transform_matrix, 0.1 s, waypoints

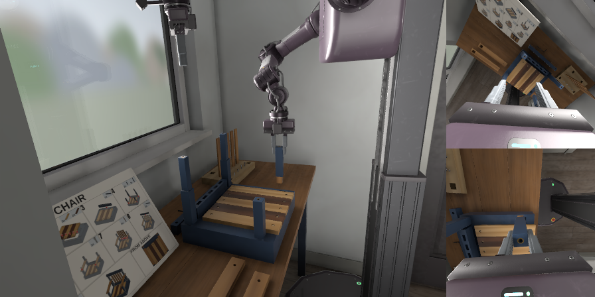R 272 -46 236, 0 -1 -100, -100 7 0, 28. L 503 239 578, 0 -1 -100, 43 -90 1, 63. Base. Camera 190 931 546, 29 -91 -29, -96 -28 -7
right matrix: -0.066 -0.998 -0.002 0.272 -0.998 0.066 -0.008 -0.046 0.008 0.001 -1.000 0.236; gripper: 0.028
left matrix: 0.903 0.431 0.000 0.503 0.431 -0.903 -0.006 0.239 -0.003 0.005 -1.000 0.578; gripper: 0.063
base: 0.000 0.000 0.000

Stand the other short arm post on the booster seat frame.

right matrix: -0.123 -0.992 -0.005 0.262 -0.992 0.123 -0.006 -0.026 0.007 0.005 -1.000 0.213; gripper: 0.000
left matrix: 0.903 0.431 -0.001 0.503 0.431 -0.903 -0.006 0.239 -0.003 0.005 -1.000 0.577
base: 0.000 0.000 -0.001
